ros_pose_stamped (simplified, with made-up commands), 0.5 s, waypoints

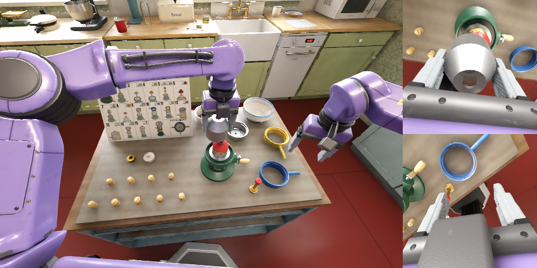R 423 -302 233, 0 0 -100, -36 -93 0, 75. L 480 -26 269, 0 1 -100, 16 -99 -1, 73. Base. Camera 128 4 642, 65 4 -76, 6 -100 0
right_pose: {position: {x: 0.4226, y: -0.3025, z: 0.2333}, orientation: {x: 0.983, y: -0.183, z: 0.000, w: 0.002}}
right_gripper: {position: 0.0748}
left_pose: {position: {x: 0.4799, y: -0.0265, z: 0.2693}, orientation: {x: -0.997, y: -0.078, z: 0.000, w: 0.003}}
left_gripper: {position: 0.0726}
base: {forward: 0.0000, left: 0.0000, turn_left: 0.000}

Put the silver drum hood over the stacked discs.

right_pose: {position: {x: 0.4225, y: -0.3020, z: 0.2335}, orientation: {x: 0.983, y: -0.183, z: 0.001, w: 0.001}}
left_pose: {position: {x: 0.4795, y: -0.0451, z: 0.2633}, orientation: {x: -0.997, y: -0.079, z: -0.002, w: 0.000}}
left_gripper: {position: 0.0626}
